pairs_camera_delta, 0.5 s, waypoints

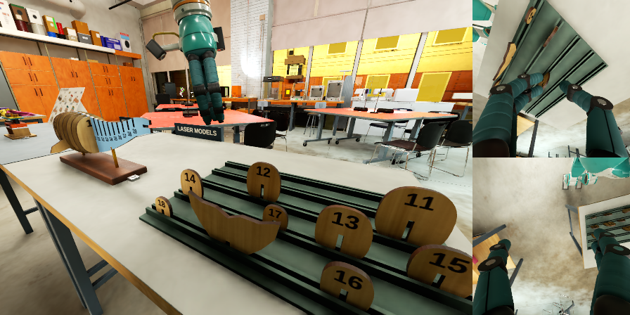R 368 -194 -253, 0 94 34, -75 -22 62, 126, tips 0 -75 146, 12 74 147, -12 74 147. L -43 -82 330, 17 93 31, -9 -30 95, 25, tips 0 22 145, 12 -21 146, -12 -21 147. Base. Head 41 20. Camera 1064, 0 -94 -34

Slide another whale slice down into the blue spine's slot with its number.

R: position x=+0 y=+0 z=+0 rotation rx=+0.1 ry=+0.0 rz=+0.0 | L: position x=+183 y=+49 z=-71 rotation rx=+0.0 ry=+23.8 rz=+9.5 grip=+1 thumb thumb_x=+0 thumb_y=+1 thumb_z=+0 index index_x=+0 index_y=+0 index_z=+0 middle middle_x=+0 middle_y=+0 middle_z=+0 | base forward=+0 left=+0 turn_left=+0.0 | head pan=-0.1 tilt=+0.0
